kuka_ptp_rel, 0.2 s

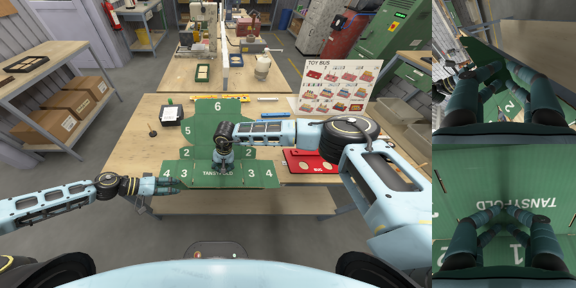R joints 82 18 -107 88 -97 71 165, 448 -30 868, 0 0 -100, 4 100 0, 8, tips 18 -13 131, 19 12 131, -19 12 131, -19 -12 131. L joints 32 81 -76 118 -37 27 63, 347 161 890, 19 -83 -52, 14 55 -82, 6, tips 19 11 131, 19 -11 131, -19 -11 131, -19 11 131. Torso joints 750. Base. Head 0 52. Camera 126 2 1444, 62 0 -78, 0 -100 0

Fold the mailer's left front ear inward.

R: PTP_REL {A1 0.02, A2 0.07, A3 -0.01, A4 0.13, A5 -0.03, A6 -0.01, A7 0.06}
R: GRIP(11.8)
R: SET_thumb({thumb_x 0.0, thumb_y 1.0, thumb_z -0.9})
R: SET_ring({ring_x 0.0, ring_y -0.5, ring_z 1.0})
L: PTP_REL {A1 6.12, A2 -5.05, A3 -1.66, A4 -2.57, A5 -7.97, A6 3.93, A7 16.48}
